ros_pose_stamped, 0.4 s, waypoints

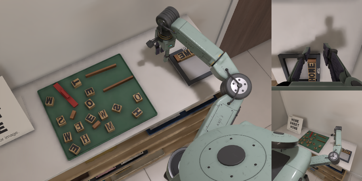R 688 -293 71, 0 0 -100, 98 -17 0, 41. Base. Camera 147 267 1226, 36 -27 -89, -61 -79 -1
pose: {position: {x: 0.6880, y: -0.2926, z: 0.0714}, orientation: {x: -0.766, y: -0.643, z: -0.002, w: 0.001}}
gripper: {position: 0.0410}
base: {forward: 0.0000, left: 0.0000, turn_left: 0.000}

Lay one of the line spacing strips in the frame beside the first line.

pose: {position: {x: 0.7548, y: -0.1631, z: 0.0728}, orientation: {x: -0.774, y: -0.633, z: 0.001, w: 0.000}}
base: {forward: -0.0002, left: -0.0002, turn_left: 0.000}
